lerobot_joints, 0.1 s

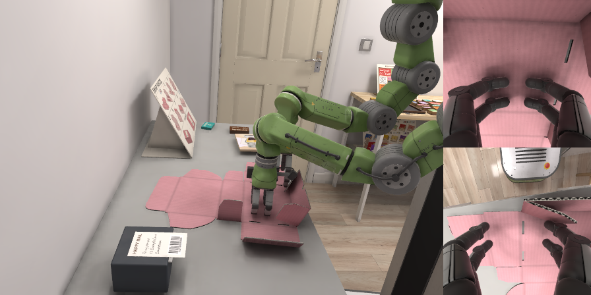R joints -14 -27 50 83 130 134 55, 399 -121 37, 1 0 -100, 3 100 0, 92, tips 18 -54 146, 18 54 147, -18 54 147, -18 -54 147. L joints -22 4 20 79 134 128 65, 468 40 0, 1 0 -100, 2 100 0, 23, tips 18 19 130, 18 -20 130, -18 -19 131, -18 19 131. Torso joints 740. Base. Camera 563 852 543, 3 -92 -40, -100 -6 6
{"right_j1.pos": -13.5, "right_j2.pos": -26.6, "right_j3.pos": 50.1, "right_j4.pos": 82.8, "right_j5.pos": 130.0, "right_j6.pos": 134.2, "right_j7.pos": 55.4, "right_grip.pos": 73, "right_thumb_x.pos": 18.1, "right_thumb_y.pos": -54.2, "right_thumb_z.pos": 146.5, "right_index_x.pos": 18.4, "right_index_y.pos": 53.7, "right_index_z.pos": 147.0, "right_middle_x.pos": -18.4, "right_middle_y.pos": 54.4, "right_middle_z.pos": 146.6, "right_ring_x.pos": -18.4, "right_ring_y.pos": -53.8, "right_ring_z.pos": 146.8, "left_j1.pos": -22.1, "left_j2.pos": 3.9, "left_j3.pos": 19.8, "left_j4.pos": 78.9, "left_j5.pos": 134.5, "left_j6.pos": 127.7, "left_j7.pos": 65.2, "left_grip.pos": 18, "left_thumb_x.pos": 18.4, "left_thumb_y.pos": 19.4, "left_thumb_z.pos": 130.4, "left_index_x.pos": 18.4, "left_index_y.pos": -19.6, "left_index_z.pos": 130.3, "left_middle_x.pos": -18.4, "left_middle_y.pos": -19.5, "left_middle_z.pos": 130.6, "left_ring_x.pos": -18.4, "left_ring_y.pos": 19.4, "left_ring_z.pos": 130.5, "t1.pos": 740.3, "forward.pos": 0.0, "left.pos": 0.0, "turn_left.pos": 0.0}

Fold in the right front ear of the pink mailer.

{"right_j1.pos": -14.2, "right_j2.pos": -27.7, "right_j3.pos": 50.2, "right_j4.pos": 83.9, "right_j5.pos": 130.1, "right_j6.pos": 134.5, "right_j7.pos": 55.9, "right_grip.pos": 75, "right_thumb_x.pos": 18.2, "right_thumb_y.pos": -54.2, "right_thumb_z.pos": 146.4, "right_index_x.pos": 18.4, "right_index_y.pos": 56.2, "right_index_z.pos": 146.0, "right_middle_x.pos": -18.4, "right_middle_y.pos": 53.6, "right_middle_z.pos": 146.0, "right_ring_x.pos": -18.4, "right_ring_y.pos": -54.3, "right_ring_z.pos": 147.0, "left_j1.pos": -22.1, "left_j2.pos": 4.1, "left_j3.pos": 18.1, "left_j4.pos": 78.2, "left_j5.pos": 136.2, "left_j6.pos": 124.9, "left_j7.pos": 66.8, "left_grip.pos": 22, "left_thumb_x.pos": 18.4, "left_thumb_y.pos": 20.9, "left_thumb_z.pos": 133.9, "left_index_x.pos": 18.4, "left_index_y.pos": -23.2, "left_index_z.pos": 134.2, "left_middle_x.pos": -18.4, "left_middle_y.pos": -23.1, "left_middle_z.pos": 133.1, "left_ring_x.pos": -18.4, "left_ring_y.pos": 21.0, "left_ring_z.pos": 132.9, "t1.pos": 739.2, "forward.pos": 0.1, "left.pos": 0.0, "turn_left.pos": 0.0}
